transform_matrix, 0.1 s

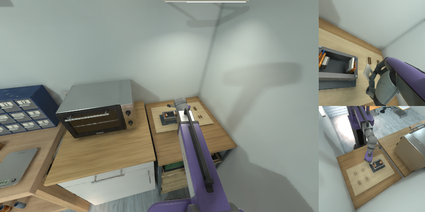R 688 -77 114, -6 -11 -99, 88 -48 0, 0, tips 18 39 104, 20 53 104, 7 33 70, -8 29 64, -17 31 56. Base. Camera 40 164 787, 75 -6 -66, -8 -100 0
matrix: 0.472 0.880 -0.061 0.688 0.872 -0.476 -0.114 -0.077 -0.129 0.001 -0.992 0.114; gripper: 0.000; thumb: 0.018 0.039 0.104; index: 0.020 0.053 0.104; middle: 0.007 0.033 0.070; ring: -0.008 0.029 0.064; little: -0.017 0.031 0.056
base: 0.000 0.000 0.000

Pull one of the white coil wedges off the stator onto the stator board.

matrix: 0.326 0.945 -0.039 0.694 0.936 -0.328 -0.125 -0.089 -0.131 0.004 -0.991 0.115; thumb: 0.019 0.046 0.099; index: 0.021 0.049 0.101; middle: 0.007 0.032 0.071; ring: -0.008 0.029 0.063; little: -0.016 0.031 0.058
